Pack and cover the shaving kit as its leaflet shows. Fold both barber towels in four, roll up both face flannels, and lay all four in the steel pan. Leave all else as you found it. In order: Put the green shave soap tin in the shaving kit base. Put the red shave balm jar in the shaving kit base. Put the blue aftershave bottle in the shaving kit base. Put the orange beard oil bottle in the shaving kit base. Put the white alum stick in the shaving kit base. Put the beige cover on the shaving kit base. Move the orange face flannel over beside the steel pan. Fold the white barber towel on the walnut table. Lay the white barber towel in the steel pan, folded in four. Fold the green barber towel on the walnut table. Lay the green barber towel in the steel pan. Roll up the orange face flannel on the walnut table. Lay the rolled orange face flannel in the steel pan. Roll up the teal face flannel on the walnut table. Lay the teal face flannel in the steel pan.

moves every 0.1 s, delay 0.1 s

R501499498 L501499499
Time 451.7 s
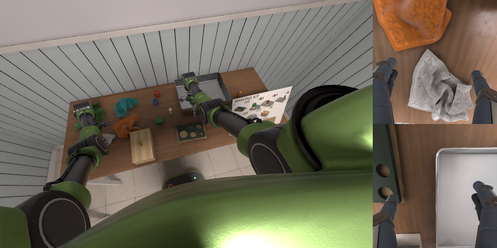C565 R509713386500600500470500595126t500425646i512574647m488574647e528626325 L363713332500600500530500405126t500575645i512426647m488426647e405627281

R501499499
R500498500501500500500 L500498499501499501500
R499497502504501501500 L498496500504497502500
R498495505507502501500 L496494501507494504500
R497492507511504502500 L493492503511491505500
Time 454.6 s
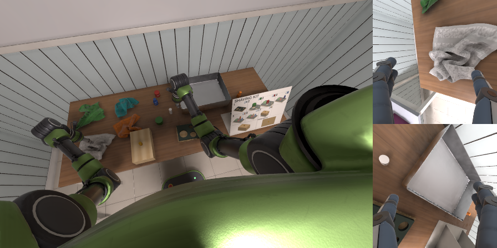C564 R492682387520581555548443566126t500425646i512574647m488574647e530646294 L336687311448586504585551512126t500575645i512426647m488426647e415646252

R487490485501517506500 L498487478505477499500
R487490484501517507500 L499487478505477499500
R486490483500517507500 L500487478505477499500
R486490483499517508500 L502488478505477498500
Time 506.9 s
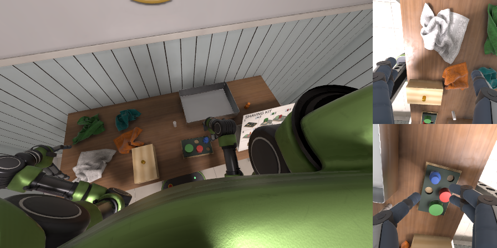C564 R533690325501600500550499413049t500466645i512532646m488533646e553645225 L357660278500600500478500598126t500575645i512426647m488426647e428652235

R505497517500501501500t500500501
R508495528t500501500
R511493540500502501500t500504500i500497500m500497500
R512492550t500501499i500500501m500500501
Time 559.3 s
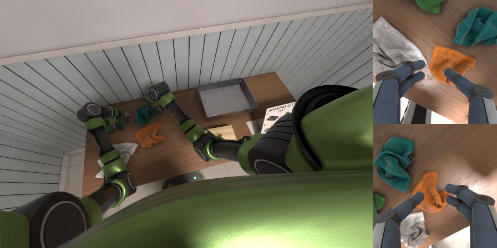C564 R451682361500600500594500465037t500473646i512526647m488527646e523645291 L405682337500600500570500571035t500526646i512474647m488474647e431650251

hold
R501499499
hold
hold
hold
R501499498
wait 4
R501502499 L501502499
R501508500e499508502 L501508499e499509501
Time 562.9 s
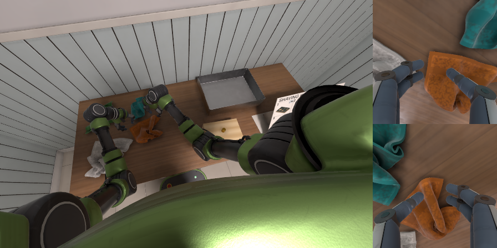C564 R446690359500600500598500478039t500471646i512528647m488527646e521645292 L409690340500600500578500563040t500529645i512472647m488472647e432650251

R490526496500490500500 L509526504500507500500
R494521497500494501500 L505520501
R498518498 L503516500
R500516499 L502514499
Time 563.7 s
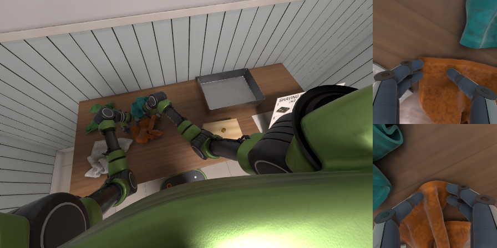C564 R444701358500600499599500487039t500471646i512528647m488528646e520644293 L411702340500600500581500558040t500529645i512472647m488472647e432650252

L501505499
hold
R501502499
hold
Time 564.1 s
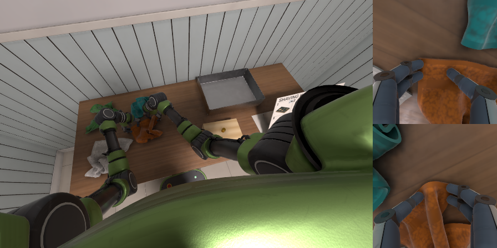C564 R443703359500600500599500487040t500471646i512528647m488528646e520644293 L411703341500600500581500558040t500529645i512472647m488472647e432650252

hold
Rt500504499i500497500m500498500 Lt500496500i500503500m500503500
Rt500512496i500491498m500492498 Lt500488497i500509498m500509498
Rt500519494i500486497m500486497 Lt500480494i500516496m500516496
Rt500517494i500486496m500486496 Lt500481493i500516495m500516495
Rt500513496i500488497m500488497 Lt500486495i500512497m500512497
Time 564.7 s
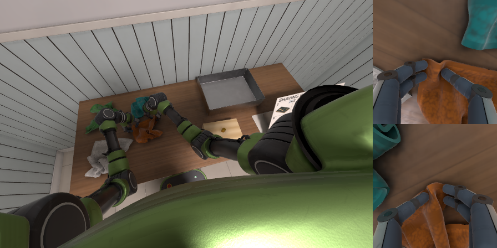C564 R443703359500600500599500487018t500484642i512519645m488519644e520644293 L411703341500600500581500558017t500516642i512482644m488482644e432650252

Rt500504500i500495500m500495500 Lt500496500i500505500m500505500
Rt500501501i500499501m500499501 L500499499t500500502i500501501m500501501
Rt500495503i500504502m500504502 Lt500505503i500497502m500496502
Rt500490504i500508503m500508503 Lt500510504i500492502m500491503
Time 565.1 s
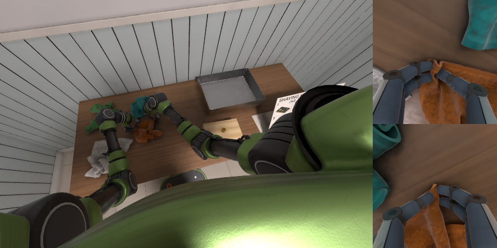C564 R443703358500600500599500487007t500489641i512513644m488513644e520644293 L411703341500600500581500558008t500512642i512487644m488488643e432650252

Rt500488504i500509503m500509503 Lt500511504i500491503m500490503
Rt500489503i500509502m500508502 Lt500510503i500491503m500490503
Rt500492502i500508502m500507502 Lt500509502i500492502m500492502
Rt500497502i500504502m500504502 Lt500505502i500496502m500496502
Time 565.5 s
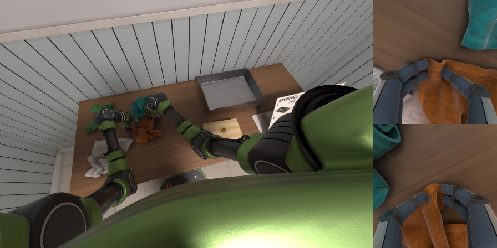C564 R443703359500600500599500487027t500477645i512521646m488521646e520644293 L411703341500600500581500558025t500522645i512480646m488479646e432650252

Rt500505499i500497500m500498500 Lt500501501i500499501m500498501
Rt500514495i500490497m500490497 Lt500491498i500507499m500506499
Rt500521492i500484495m500484495 Lt500483494i500513496m500512496
Rt500519492i500485495m500485495 Lt500478491i500517494m500517494
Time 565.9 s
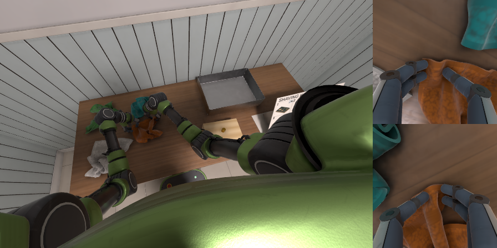C564 R443703359500600500599500487009t500488642i512514644m488514644e520644293 L411703341500600500581500558016t500516644i512484646m488483645e432650252

Ri500489497m500489497 Li500514495m500514495
Rt500505499i500495499m500495499 Lt500492497i500507498m500507498
Rt500503500i500497500m500497500 Lt500495499m500505499
Ri500498500
Rt500505498i500496499m500496499 Lt500492497i500506498m500506498
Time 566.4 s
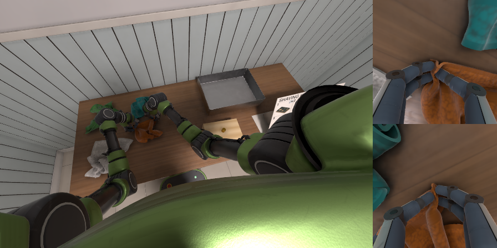C564 R443703358500600500599500487002t500490642i512509644m488509644e520644293 L411703341500600500581500558001t500509642i512491644m488490644e432650252

Rt500510496i500493497m500492497 Lt500488495i500509497m500509497
Rt500512495i500491497m500491497 Li500510497m500510497
Rt500514494i500490496m500490496 Li500510496
Rm500489496 Lt500487494m500510496
Ri500490496 Li500510496m500510496
Rt500514494
Rt500515493
Ri500489495m500489495
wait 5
R501498499 L501498499
R502496498501499500500 L501496498501501501500
R503489496503498501500 L502489497503501501500
R504482494504497501500 L503482496504502502500
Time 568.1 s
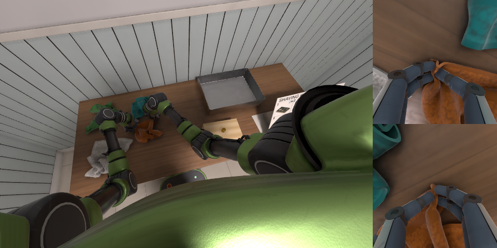C564 R444703358500600500599500487001t500490643i512508644m488509644e520644292 L411703340500600500582500558000t500509642i512492644m488491644e433650251

R505474492506496502500 L504474495506502502500i500510495
R506468491507496502500 L504468494507503503500
R507465489508495502500 L505464494508503503500
R508464489509495502500 L505463494509503503500
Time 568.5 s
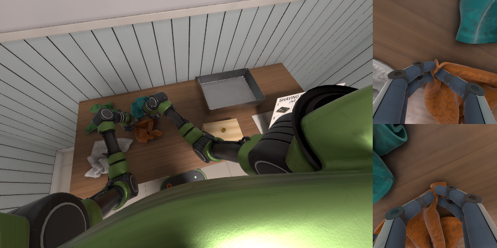C564 R445695356497600506600503491001t500491643i512508644m488509644e524647288 L412695339498600506583498556000t500509642i512492644m488491644e434651247

R509464489510495502500 L506462494510503504500
R509463490511495502500 L507463494510503504500
R510463490511495502500 L507462494511503504500
R510463491512496502500 L508463494511503504500
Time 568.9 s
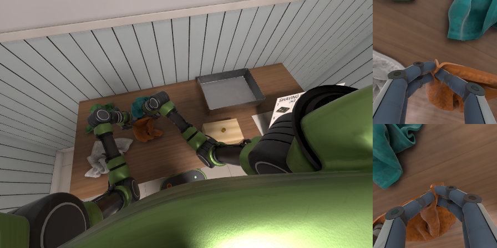C564 R447684353494598517600506497001t500491643i512508644m488508644e528649283 L414683338494598517585496553000t500509642i512492644m488491644e437652242

R510464491512496502500 L508463494512503505500
R511464491512496502500 L508463494512503505500
R511463491512496502500 L508463494512503505500
R511463491512496502500 L508463495511502505500
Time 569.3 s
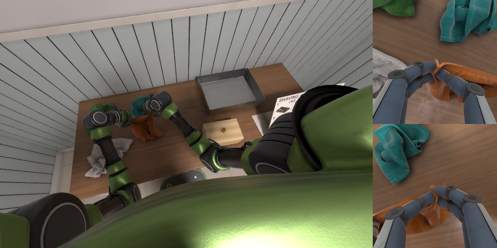C564 R450672351491595529600509503000t500490643i512508644m488508644e531650278 L416672337490595530587494549000t500509642i512492644m488492644e439653238

R511463491512496502500 L508463495511502505500
R511464491512496502500 L508463496512502505500
R511464493512496502500 L509463497512503505500
R512464496513496502500 L509464499512503504500
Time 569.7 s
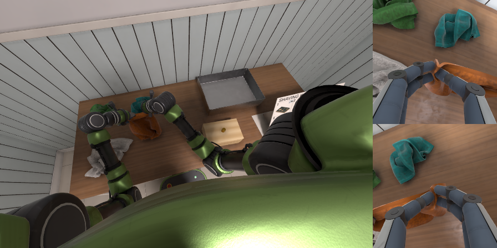C564 R452662349488591540599510508000t500490643i512507644m488508644e533651276 L418662336487591540588492547000t500509642i512492644m488492644e440653235

R512464499512496502500 L510464502511502504500
R513465503512497502500 L510465505511502504500
R513465506512497502500 L511465508511501505500
R513466508512498501500 L511466509511501505500
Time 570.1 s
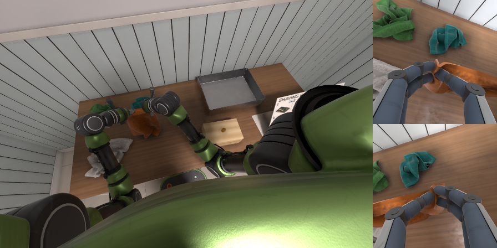C564 R456649349483584552598511514000t500490643i512507644m488508644e536652274 L421649337484584553590491543000t500509642i512492644m488492644e441653234

R514466508512498501500 L512466510511501505500
R514466508512498501500 L512467510510501504500
R513469508511498502500 L510469509510501504500
R511473507509498501500 L509473508508501503500
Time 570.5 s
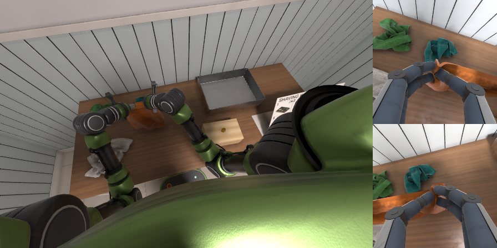C564 R459640351481577560598511517000t500490643i512507644m488507644e536652274 L424640340481577561591491541000t500509642i512492644m488492644e440653235

R508480505507499501500 L507480506506501503500
R505487503 L504487504504500502500
R503492502 L502493502
R502496501 Lt500487494
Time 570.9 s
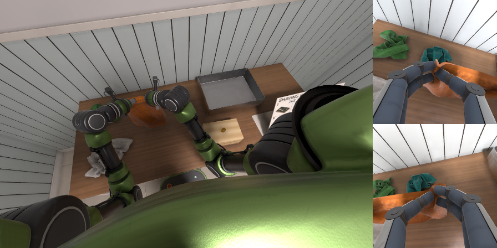C564 R462633353479572567597510520000t500490643i512507644m488507643e536652274 L427633342479572567591491539000t500509642i512492644m488492644e440653237

R502498500501500500500 L500498500501500500500
hold
hold
hold
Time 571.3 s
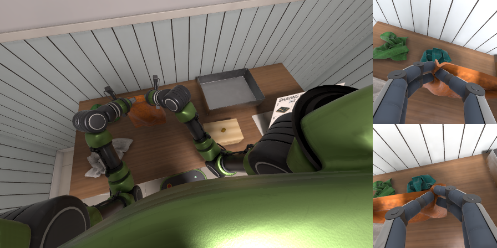C564 R462632354479571567597510520000t500490643i512507644m488507643e536652274 L427632343479571567591490539000t500509642i512492644m488492644e440653237

hold
hold
hold
L500500499
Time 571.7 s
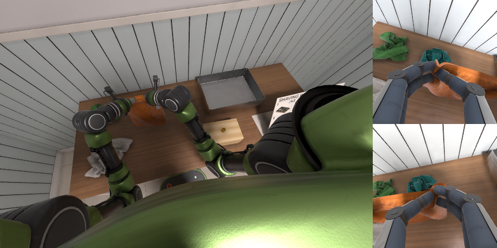C564 R462632354479571567597510520000t500490643i512507644m488507643e536652274 L427632343479571567592490539000t500509642i512492644m488492644e440653237

hold
hold
hold
hold
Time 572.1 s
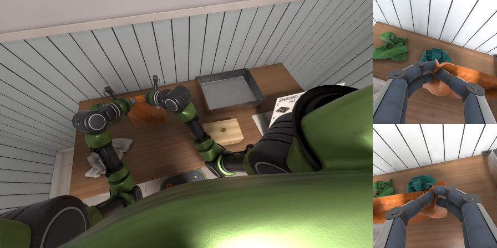C564 R462632354479571567597510520000t500490643i512507644m488507643e536652274 L427632343479571567592490539000t500509642i512492644m488492644e440653237

hold
hold
hold
hold
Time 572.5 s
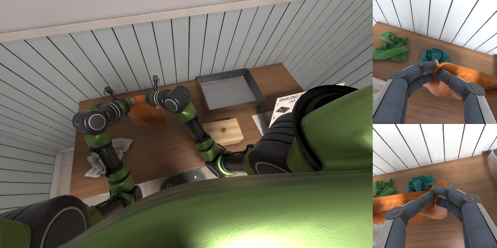C564 R462632354479571567597510520000t500490643i512507644m488507643e536652274 L427632342479571567592490539000t500509642i512492644m488492644e440653237

hold
hold
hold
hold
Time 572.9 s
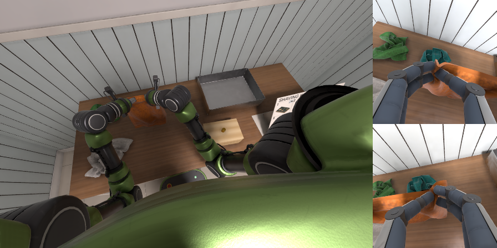C564 R462632354479571567597510520000t500490643i512507644m488507643e536652274 L427632342479571567592490539000t500509642i512492644m488492644e440653237

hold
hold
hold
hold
